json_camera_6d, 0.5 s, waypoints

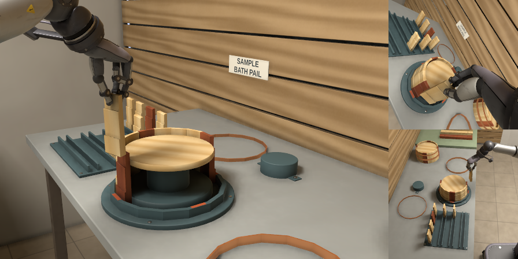R -143 -57 709, 4 94 35, 62 -30 72, 4, tips 13 30 105, 20 47 106, 5 47 106, -8 36 47. Base. Camera 380, 0 -96 -29
{"arm": {"position": [-0.143, -0.057, 0.709], "rotation": [-0.782, -0.186, 0.595, 0.622, -0.297, 0.725], "gripper": 0.004, "thumb": [0.013, 0.030, 0.105], "index": [0.020, 0.047, 0.106], "middle": [0.005, 0.047, 0.106], "ring": [-0.008, 0.036, 0.047]}, "base": [0.000, 0.000, 0.000]}

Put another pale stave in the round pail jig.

{"arm": {"position": [-0.125, 0.033, 0.722], "rotation": [-0.821, -0.168, 0.546, 0.570, -0.300, 0.765], "gripper": 0.000, "thumb": [0.014, 0.042, 0.100], "index": [0.019, 0.041, 0.104], "middle": [0.005, 0.040, 0.103], "ring": [-0.008, 0.036, 0.047]}, "base": [0.000, 0.000, 0.000]}
